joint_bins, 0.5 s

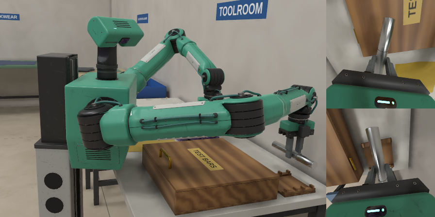R joints 101 16 -98 65 101 -90 120, 723 -80 974, 1 0 -100, 95 31 1, 28. L joints 135 36 -126 122 -61 68 -22, 462 152 995, 0 -1 -100, -100 1 0, 28. Torso joints 544. Base. Camera 245 -1106 1378, 1 97 -24, 100 0 4

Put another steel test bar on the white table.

138 161 130 189 131 127 162 0 128 128 128 128 128 128 128 41 128 128 128 128
